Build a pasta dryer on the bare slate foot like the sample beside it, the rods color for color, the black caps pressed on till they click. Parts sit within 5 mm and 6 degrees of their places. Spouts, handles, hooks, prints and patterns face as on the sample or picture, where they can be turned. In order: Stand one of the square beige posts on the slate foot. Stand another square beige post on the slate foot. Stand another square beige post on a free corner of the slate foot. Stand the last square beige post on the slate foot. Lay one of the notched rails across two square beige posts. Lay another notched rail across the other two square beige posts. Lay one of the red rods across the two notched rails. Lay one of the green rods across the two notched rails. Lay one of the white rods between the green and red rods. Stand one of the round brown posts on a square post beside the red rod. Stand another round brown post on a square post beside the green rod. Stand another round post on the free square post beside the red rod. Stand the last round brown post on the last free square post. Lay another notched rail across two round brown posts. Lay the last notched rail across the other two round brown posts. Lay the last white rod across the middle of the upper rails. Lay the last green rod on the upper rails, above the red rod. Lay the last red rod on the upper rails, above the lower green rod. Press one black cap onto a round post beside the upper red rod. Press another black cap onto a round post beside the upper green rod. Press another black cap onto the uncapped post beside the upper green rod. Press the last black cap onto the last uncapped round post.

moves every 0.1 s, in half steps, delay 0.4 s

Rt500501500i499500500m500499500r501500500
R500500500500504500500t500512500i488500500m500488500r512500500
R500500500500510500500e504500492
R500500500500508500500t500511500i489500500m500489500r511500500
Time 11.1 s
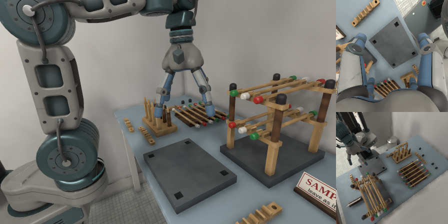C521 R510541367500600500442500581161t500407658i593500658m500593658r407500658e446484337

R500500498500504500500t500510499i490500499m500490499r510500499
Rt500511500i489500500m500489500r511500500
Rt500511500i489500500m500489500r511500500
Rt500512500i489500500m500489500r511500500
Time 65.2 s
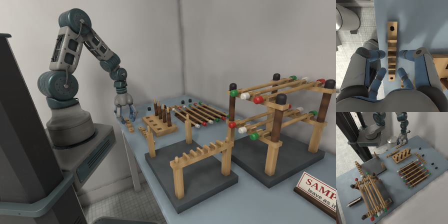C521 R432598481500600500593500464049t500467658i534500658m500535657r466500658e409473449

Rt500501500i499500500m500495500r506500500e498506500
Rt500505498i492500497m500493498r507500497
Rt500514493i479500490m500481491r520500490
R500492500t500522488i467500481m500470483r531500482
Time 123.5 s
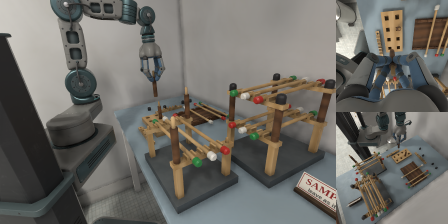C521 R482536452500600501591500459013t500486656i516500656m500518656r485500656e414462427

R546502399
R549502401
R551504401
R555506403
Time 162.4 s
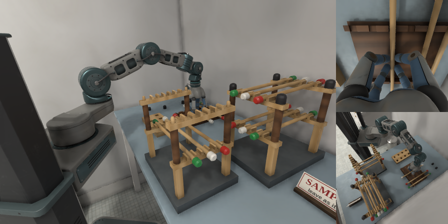C521 R535598491500600500593500463020t500482657i521500657m500521657r482500657e476506456

R494396474
R493400464
R489406454e476460474
R485414444
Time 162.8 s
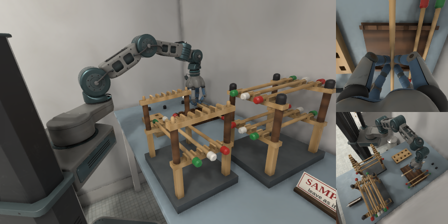C521 R535579489501600500593499463015t500484656i518500656m500518656r484500656e473496453

R483422434
R481432422
R481440414498498502500
R479450410
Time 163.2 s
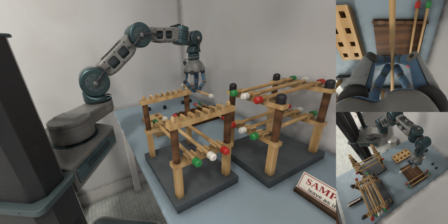C521 R533558481501600500593500463015t500484656i518500656m500518656r484500656e467486447

R477458406
R475464404
R475470402
R478476400
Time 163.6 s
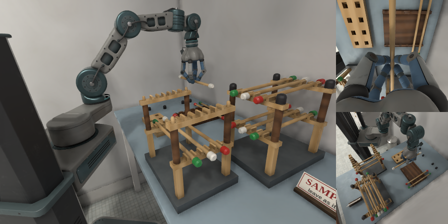C521 R529543463501600500593500464015t500484656i518500656m500518656r484500656e459477438

R478480398
R476482398500498502500
R476484398i469500480m499470481r529500480
R478488396m499470481
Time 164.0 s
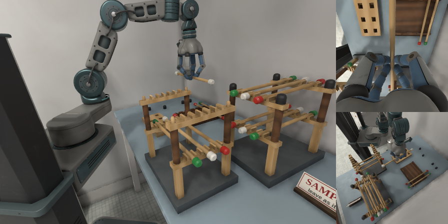C521 R523536442500600500593500464015t500484656i518500656m500518656r484500656e451470430

R478490398m499470481
R476492398m498470481
R476494398m498470481
R476498398498498500500m498470481
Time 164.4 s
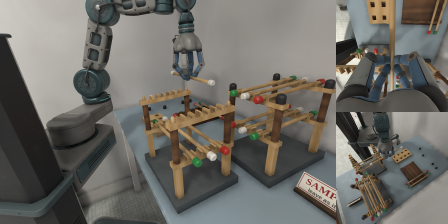C521 R518532420500600501594500465015t500484656i518500656m500518656r484500656e446467423

R478502400m498470481
R479506410m498470481
R481512422m498470481
R487518444m498470481
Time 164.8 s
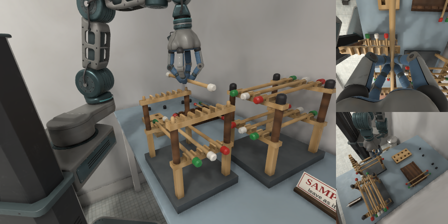C521 R513530398500600500594500465015t500484656i518500656m500518656r484500656e443465418

R491522462m498470481e506512486
R496520482m498470481e504510492
R496514496m498470481
Rm498470481
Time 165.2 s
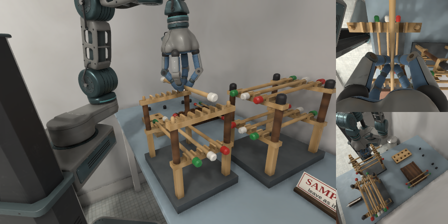C521 R508532379500600500594500466015t500484656i518500656m500518656r484500656e445465413

Rm498470481
R500500500t499519489m498470481
Rt499519489m498470481
Rt499519489m497470481
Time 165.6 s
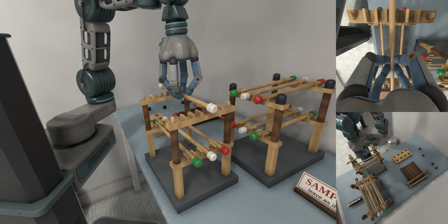C521 R507536376500600500594500466015t500484656i518500656m500518656r484500656e445466412

Rt499519489m497470481
R498502500t499519489i469499479m497470481r529499481
R498508500t499519489i469499479m497470481r529499481
R498512500t499519489i469499479m497470481r529499481
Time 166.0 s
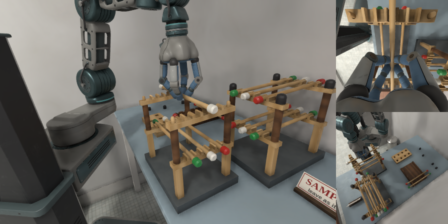C521 R507536376500600500594500466015t500484656i518500656m500518656r484500656e445466412

R500516500t499519489m497470481r529499481
R500518500t499519489m497470481r529499481
R500516502t499519489m497470481r529499481
R500510502t499519489i469499479m497470480
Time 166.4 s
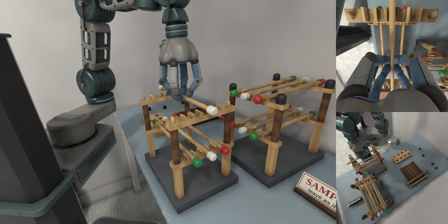C521 R507538376500600500594500466015t500484656i518500656m500518656r484500656e445466412

Rt499519489m497470481r529499481
Rt499519489m497470481r529499481
Rt499519489m497470481
Rt499519489m497470481
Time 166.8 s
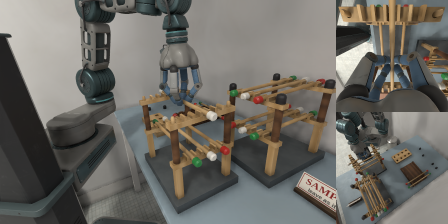C521 R507541376500600500594500466015t500484656i518500656m500518656r484500656e445467412

Rt500510495i483500491m498484492r516500492
R500504500t500499500i501500500m500500499r501500500
Rt500498500i502500500m500502500r498500500
R500502500t500496500i504500500m500504500r496500500
R500496500t500490500i509500500m500509500r489500500
R500490500t500488500i511500500m500511500r488500500
R500478500t500490501m500509501
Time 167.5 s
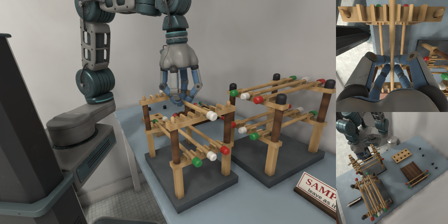C521 R507541376500600499594500466019t500482656i520500657m500520657r483500657e445466412

R500464500t500496501i503500501m500503501r495500501
R500458500r499500501
R500460498
R500468500i499500500
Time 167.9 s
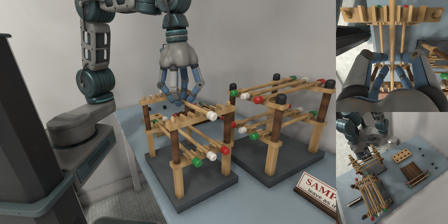C521 R507538376500600500594500466040t500471657i530500657m500530657r472500657e445466412

R500480500
R500490500
hold
hold
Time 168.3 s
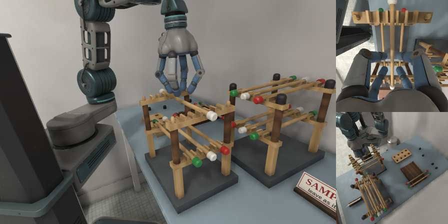C521 R507530376500600500594500466041t500470657i530500658m500530658r470500658e445466413

R500500500
hold
B503500499
B514500497
B528500493
R502500506500500500500 B541500489
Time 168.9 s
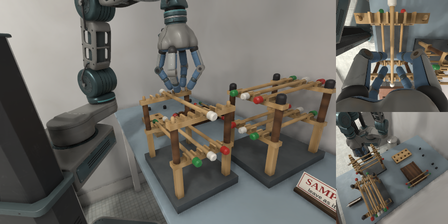C521 R507529376500600500594500466041t500470657i530500658m500530658r470500658e445465413

B550499486
R500500502 B555499485
B557499486
B555499488
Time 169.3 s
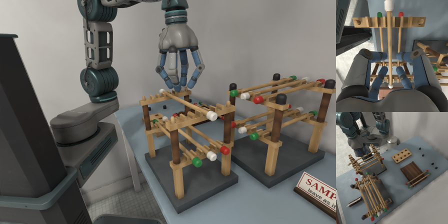C521 R509529383500600500594500465041t500470657i530500658m500530658r470500658e448466423

B549499488
B539500491
B526500494
B512500497
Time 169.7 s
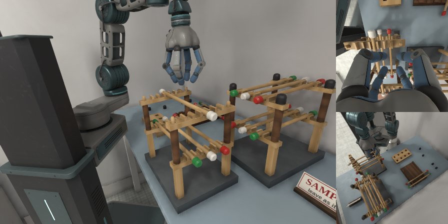C521 R513529403500600500592500460041t500470657i530500658m500530658r470500658e455465446

hold
hold
hold
hold
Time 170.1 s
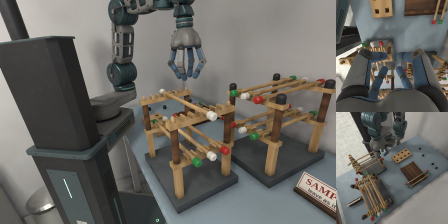C521 R517529415500600500591500458041t500470657i530500658m500530658r470500658e458465457

R504500510
R512504520
R521514540
R531526556500498500500
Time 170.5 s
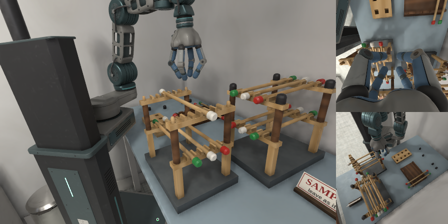C521 R517529415500600500591500458041t500470657i530500658m500530658r470500658e458465457

R537538571
R541548581
R543556583
R543560581500498500500
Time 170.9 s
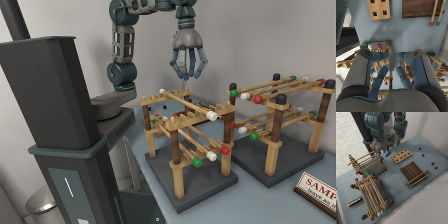C521 R520531421500600500591500458041t500470657i530500658m500530658r470500658e459466459

R543562579
R543562579500498498500
R541562577
R541564577502498498500
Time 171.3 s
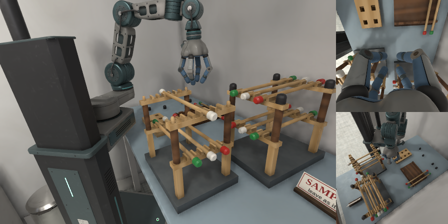C521 R529542438499600500591500459041t500470657i530500658m500530658r470500658e463468463

R541564577
R541564577
R541564577500498498500
R541564577
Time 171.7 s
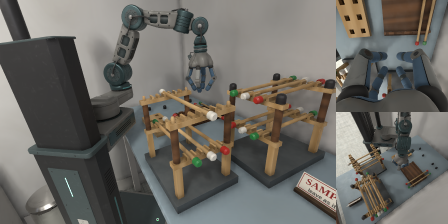C521 R538556455499600499592500460041t500470657i530500658m500530658r470500658e471473467

R543564577e546552533
R543562577502498498500
R543560579
R543558575500498498500
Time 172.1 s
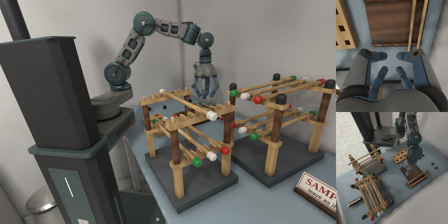C521 R547570472500600499592500461041t500470657i530500658m500530658r470500658e481481473

R539552571
R535544563
R529536548502498498500
R521528536
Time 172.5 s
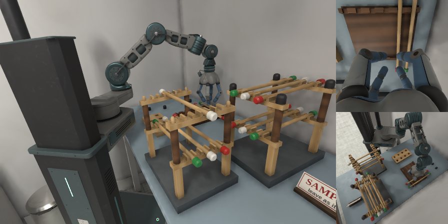C521 R556583489500600500593500462041t500470657i530500658m500530658r470500658e492493480

R512518520
R506512506
hold
hold
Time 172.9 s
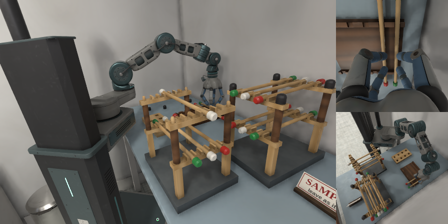C521 R563593502500600499593500463041t500470657i530500658m500530658r470500658e499502485

hold
hold
R500516500t500505500i495500500m500495500r506500500
R500530498
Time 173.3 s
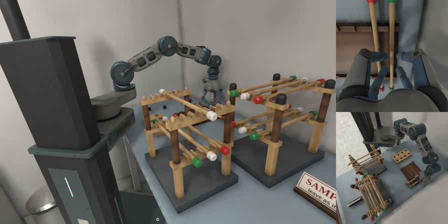C521 R564595503500600500593500463041t500470657i530500658m500530658r470500658e499503486

R500530498t500505500i495500500m500495500r506500500
R502520500t500505500i495500500m500495500r506500500
R500512500t500505500i495500500m500495500r506500500
Rt500505500i495500500m500495500r506500500
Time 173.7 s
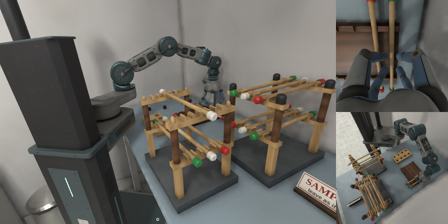C521 R564598503500600500593500463034t500474657i527500658m500527658r474500658e500505486

R500502500t500505500i495500500m500495500r506500500
Rt500505500i494500500m500494500r501500500
Rt500503498i494500497m500494497r507500496
R500498500t500511494i481500490m500481490r520500489
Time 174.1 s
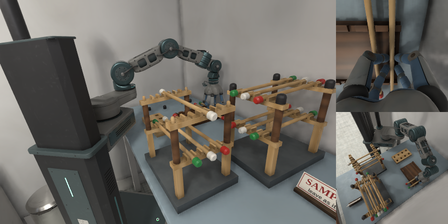C521 R564601503500600500593500463023t500479657i521500658m500522658r480500658e501506486

R500490500t500519489i471500481m500471481r532500480
R500474498t500521487i468500478m500468478r534500477
R498450498t500520488i469500479m500469479r533500478
R494430496
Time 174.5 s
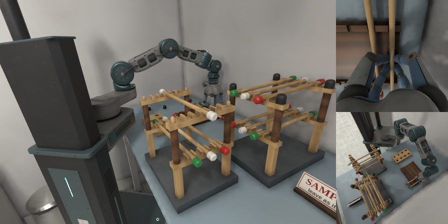C521 R564601503500600500593500463018t500482657i519500658m500519658r482500658e501506486

R490410490i470500480
R482400480
R472400468
R465406457e452448481
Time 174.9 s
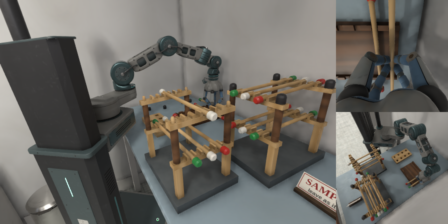C521 R564591503501600500593499463015t500484656i517500657m500518657r484500657e498501485

R457414447
R449424439
R447434429
R447442423
